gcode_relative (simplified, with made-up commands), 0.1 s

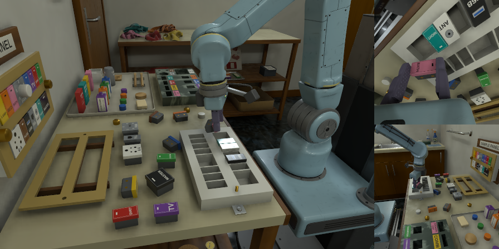R 390 67 78, -14 7 -99, 44 90 0, 44. Camera 576 600 388, -17 -86 -48, -98 19 2

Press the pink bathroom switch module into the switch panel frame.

G91 G1 X7.5 Y12.8 Z0.0 A2.8 B3.7 C-5.7 S41.6
